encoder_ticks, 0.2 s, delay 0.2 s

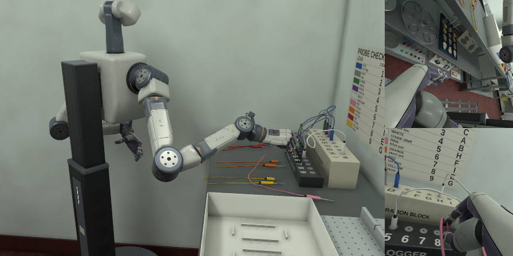R joints -28 38 37 117 0 -50 73, 427 -632 118, 58 -25 -77, 33 -80 51, 1, tips 15 37 124, 16 60 125, 6 45 64, -10 42 57, -22 41 52. L joints -35 16 -11 125 79 -93 18, 98 27 15, -83 -56 -4, -51 73 46, 96, tips 15 12 123, 21 -106 124, 4 -106 125, -13 -107 122, -28 -104 102. Torso joints 770. Base. Camera -656 -1246 591, 64 70 -31, 74 -67 1
1728,2486,2472,3377,2045,1480,2882,1,15,37,124,16,60,125,6,45,64,-10,42,57,-22,41,52,1655,2232,1918,3469,2943,993,2250,96,15,12,123,21,-106,124,4,-106,125,-13,-107,122,-28,-104,102,770,0,0,2048

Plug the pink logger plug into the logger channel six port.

1940,2552,2401,3281,2194,1229,2989,0,16,43,122,16,54,123,6,45,63,-10,43,57,-22,41,52,1655,2232,1918,3469,2943,993,2250,96,15,12,123,21,-106,124,4,-106,125,-13,-107,122,-28,-104,102,770,0,0,2048
